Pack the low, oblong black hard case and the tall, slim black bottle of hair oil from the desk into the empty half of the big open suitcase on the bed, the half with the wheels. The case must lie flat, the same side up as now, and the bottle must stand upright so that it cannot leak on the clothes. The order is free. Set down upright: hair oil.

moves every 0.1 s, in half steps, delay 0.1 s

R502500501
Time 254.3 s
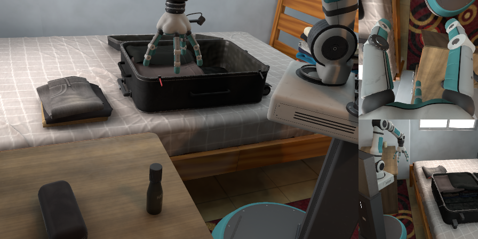C530 R502598507500600500457500410158t500410647i585472647m553573647r447573647l415472647e588485488

Ri502499499l498499499
Ri510497495l490497495
R504502501i519494490l481494490
Ri518494489l482494489
Ri517495487l483495487
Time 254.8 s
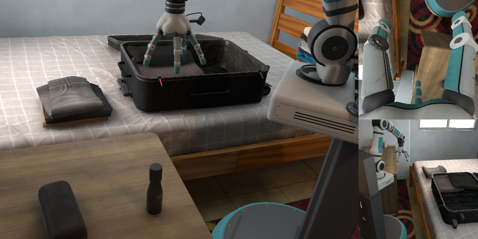C530 R502598507500600500457500409158t500410647i603466638m553573647r447573647l397466638e588485488

Ri509497492l491497492
Ri509497492l491497492
hold
Ri504499496l496499496
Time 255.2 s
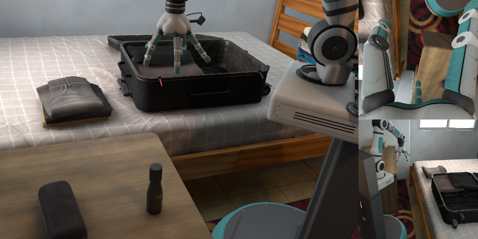C530 R502598507500600500457500410158t500410647i611464631m553573647r447573647l389464631e588485488

R502506501
R502516501e504514499
R502530501e504530499
R504544501e504540499
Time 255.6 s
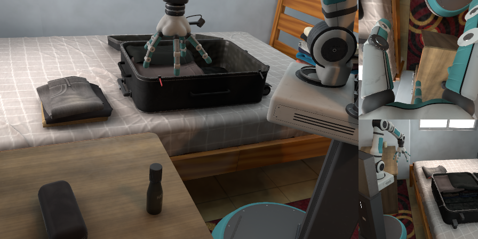C530 R502601507500600500457500410158t500410647i613463629m553573647r447573647l387463629e588488488

R504552501e500542500
R502552501e500542500
R502544501e502540499
R502538501e506538500
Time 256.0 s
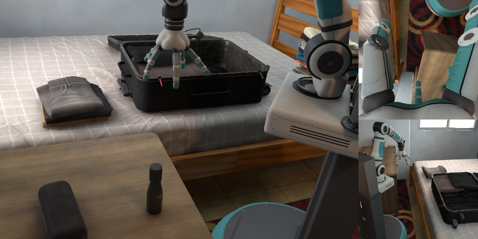C530 R502612507500600500457500409158t500410647i613463629m553573647r447573647l387463629e587498488

R502540501e504538499
R502540501e504538499
R504540501e504538499
R504538501e504538499
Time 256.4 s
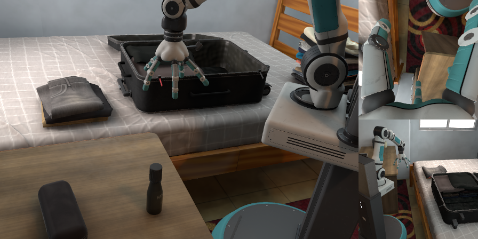C530 R502620507500600500457500409158t500410647i613463629m553573647r447573647l387463629e587505488

R502536501e504538499
R502528501e509536499
R502516501e509524499
hold
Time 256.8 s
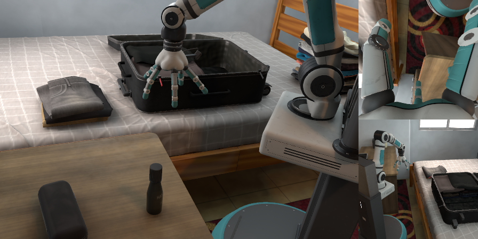C530 R502627507500600500457500410158t500410647i613463629m553573647r447573647l387463629e588514488

hold
hold
hold
R497502491498512499500t500501500
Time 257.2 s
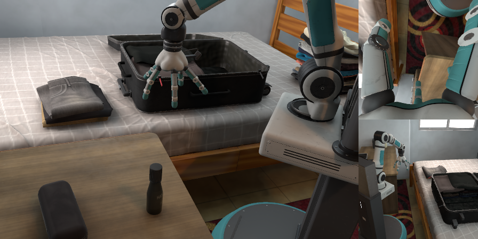C530 R502627507500600500457500409158t500410647i613463629m553573647r447573647l387463629e588514488

R488502478498524501500t500504500m498497500r502497500
R480502463496538501500t500508500m496494500r504494500
R475500451494552498500t500510500m494492500r506492500
R469500443494558498500t500510500m494492500r506492500
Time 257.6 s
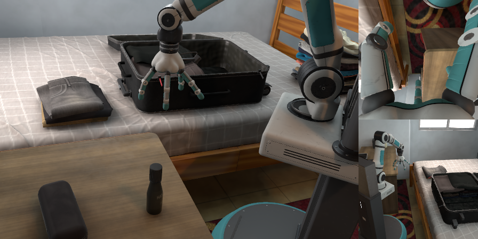C530 R498627499500600497433498425148t500419647i613463629m548566647r452566647l387463629e585515487

R468500440494560498500t500508500m494492500r506492500
R468500440492562498500t500506500m494492500r506492500
R468500440492564498500t500505500m494491500r506491500
R468500440493562496500t500505500m498497500r502497500
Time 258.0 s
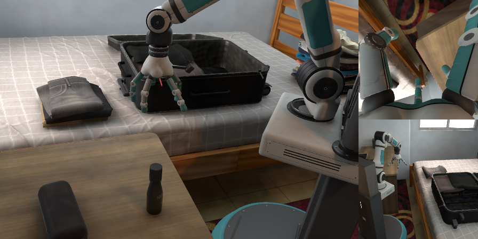C530 R491627487500600493409497459127t500427647i613464629m542558647r458558647l387463629e581517485

R469500438494562494500t500506500m498497500r502497500
R469500438494562494500t500499500i499500501m498497500r502497500l501500501
R468500440494562494500t500510500i496501504m491488499r509488499l504501504
R468500440492562493500t500499500i500500501m499499500r501499500l500500501
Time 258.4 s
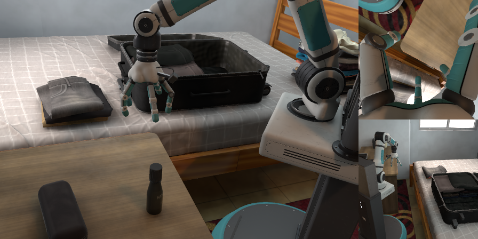C530 R482626471501599488401502512112t500433647i612464630m537550647r463550647l388464630e573520481

R468502440492562493500t500502500
R468500440494562492500
R469500438494562492500
R469500438492562491500
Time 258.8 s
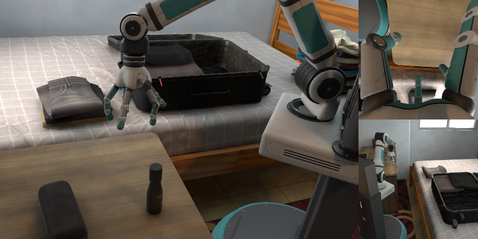C530 R475626457500599484418510556113t500435647i612464630m538552647r462552647l388464630e567524477

R468500440493560489500
R468500440493560488500i502499498
R468500440493562488500l498499498
R468500440493562488500
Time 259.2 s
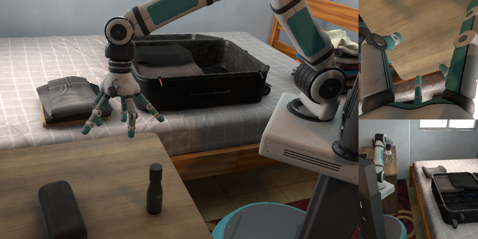C530 R467626443501598479454519587114t500435647i613463629m538552647r462552647l388464630e560529473

R470500441493560488500
R471500439491560487500
R468498440492560485500
R466498440495560484500
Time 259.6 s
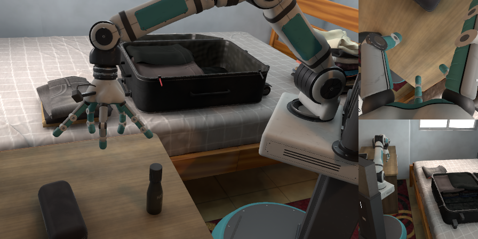C530 R459626430501596474500526596114t500435647i613463629m538552647r462552647l387463629e554536468

R469500438495560484500i499500500
R469500438493560483500l501500500
R468500440493560483500
R468500440493560483500
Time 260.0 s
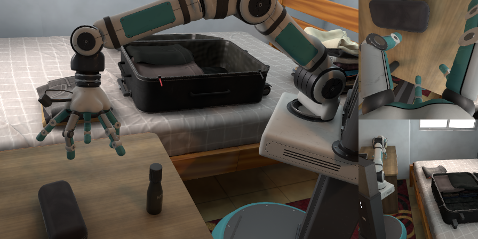C530 R451626416501595469547527584114t500435647i612463629m538552647r462552647l388463630e547545463

R470500441493560481500i501500500
R469500443493556481500i500500501l499500500
R472500448493550481500i500500501l500500501
R481500461496540486500l500500501
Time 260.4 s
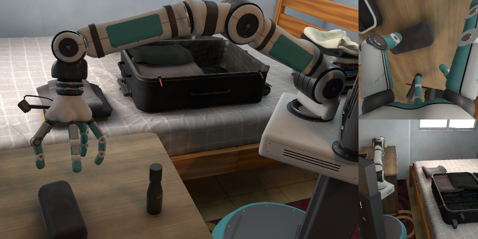C530 R445625404501594465578521559114t500435647i613463629m538552647r462552647l387463628e542553459

R489500474496526493500
R495498488497512497500i501500499
Rl499500499
hold
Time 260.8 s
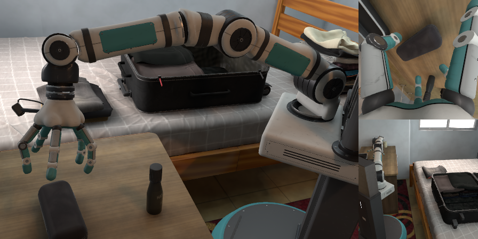C530 R442625399500593463588517544114t500435647i611464631m538552647r462552647l389464631e538561456

R504500501500500500500
hold
hold
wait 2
R506500502
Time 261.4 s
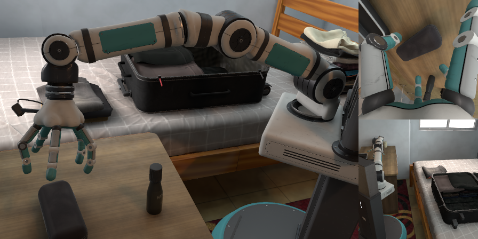C530 R442625399500593463588517544114t500435647i611464631m538552647r462552647l389464631e538562456

hold
hold
hold
R502518492t500501500m499499500r501499500
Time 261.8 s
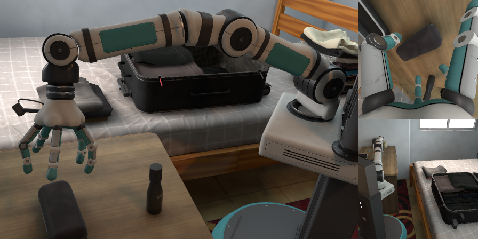C530 R443625399500593463588517544114t500435647i611464631m538552647r462552647l389464631e539561456

R501536482498500499500t500505500m498497500r502497500
R501558475
R501572477
R502568486t500513498i499500500m493490499r507490499l501500500
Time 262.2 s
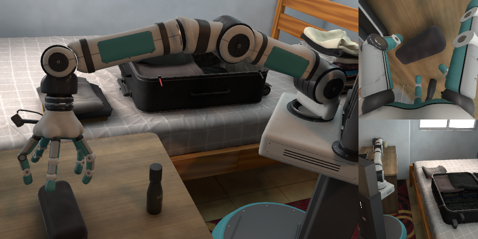C530 R442635395501593463588517544107t500439647i611464631m536550647r464550647l389464631e537568453

R503554497t500499500i502499498m499499500r501499500l498499498
R501542502t500497500i504499496l496499496
R501534502i504499496l496499496
R503518503
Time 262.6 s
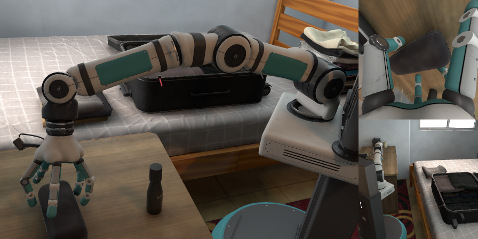C530 R442647393501593463588517544102t500441647i611464631m535548647r465548647l389464631e535571452

R504506501i503499497l497499497
hold
hold
Rt500502500i502499498m499499500r501499500l498499498
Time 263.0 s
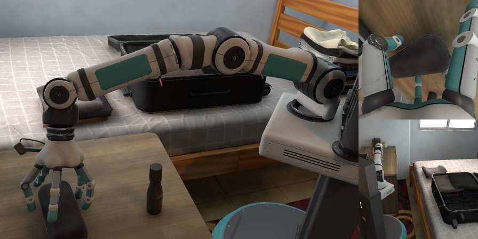C530 R442648393501593463588517544104t500440647i612464630m535548647r465548647l388464630e535572452

Rt500505500m497496500r503496500l499500499
Ri501500499
Rt500505500m497496500r503496500
Rt500505500m497496500r503496500
Rt500505500m497496500r503496500
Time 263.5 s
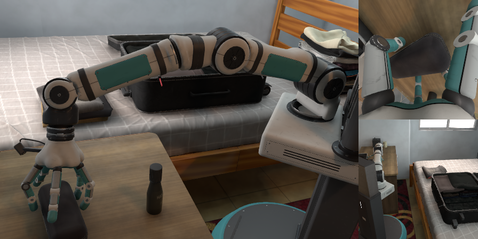C530 R442648393501593463588517544093t500446647i611464631m532544647r468544647l390464631e535572452

Rt500505500m497496500r503496500
Rt500505500m497496500r503495500
Rt500505500m500499500r503495500
Rt500502499m499499499r501499499
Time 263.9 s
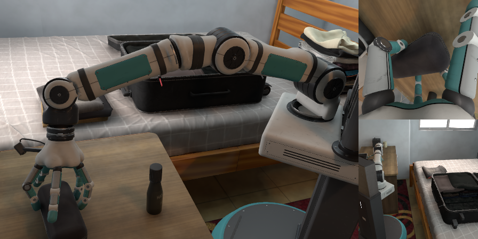C530 R442648393501593463588517544084t500451647i611464631m530542647r471540647l390464632e535572452

Rt500514496i500500499m493489497r507490497l499500499
Rt500526491i498501502m486480493r513481493l502500502
R504496501t500534486i495501504m482474490r518475490l505501504
R505478504t500533487i494502504l506502505
R507458511499498502500t500533487i494502504m485475491r515474490l506502505
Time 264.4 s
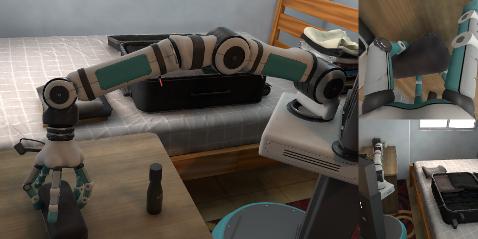C530 R442646394501593463588517544077t500454646i605466636m526540646r475539646l394465635e536570453

R519440533501492504500i494502504m486474491r513473490l506502504
R534432559503484505500i494502504l504501503
R545442585506478508500i493502504m487474491l503501502
R553462602508472509500i493502504r512473490l503501502
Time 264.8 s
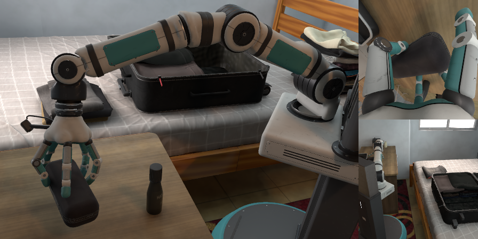C530 R447635403501593464583520552077t500454646i599468640m526539646r475539646l399467639e540558456

R557476607508470509500i493502504l502501501
R557486609508468509500i494502503l502501501
R558494612510468509500m488473491l502501501
R558498612510468507500r512472490l504501502
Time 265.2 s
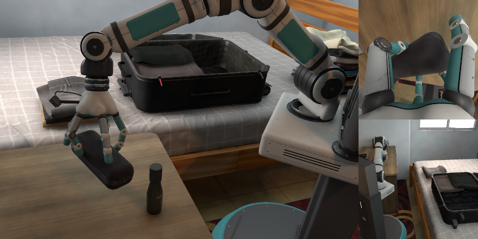C530 R460630430501596471565522573077t500454646i590471645m526539646r475539646l403469642e554535469

R558500612508468507500
R556500611508468507500m489473491r511472490l504501502
R556500611508468507500
R558500612509468505500r510472490l503501501
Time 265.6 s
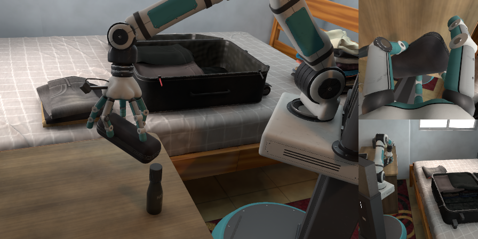C530 R471630452501597476547521586077t500453646i589471645m526539646r475538646l407470643e561528476

R558498612509468505500
R556498611509466505500m490472491r510471490l503501501
R556500611509466505500
R556500611510468503500
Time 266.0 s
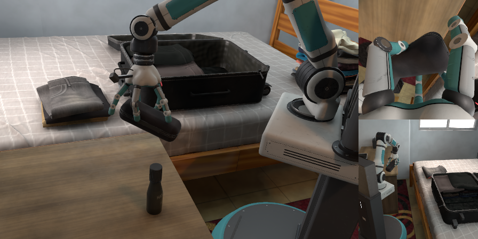C530 R485630479502599483520516597077t500453646i589471645m526539646r474538646l411471645e574520485

R556500611510468503500
R556500611510468503500
R556500613508468502500m491472491r509471490
R556498613508466500500
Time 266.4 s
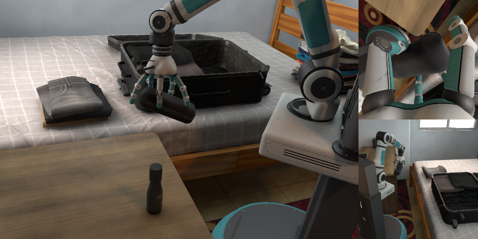C530 R496630501502599489498511599077t500453646i589471645m526539646r474538646l411471645e580517489

R556500613510466501500
R556500613510468501500m492472491r508472490
R557500614508468500500
R556498613508466500500
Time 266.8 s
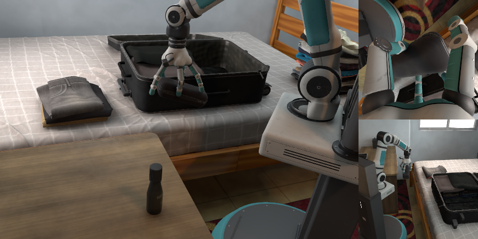C530 R509630526502600496473505596077t500453646i589471645m526539646r474538646l411471645e586515494

R556500613509466499500m493472491
R556500613509468499500
R556500613509468499500
R556500613509468497500
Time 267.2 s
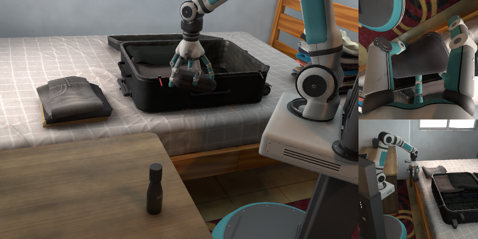C530 R522629554503600502446499584077t500453646i589471645m526539646r474538646l411471645e590515500

R556500613509468497500m494472492r507471491
R556500613509466497500
R556500613509466497500
R556500613510468495500
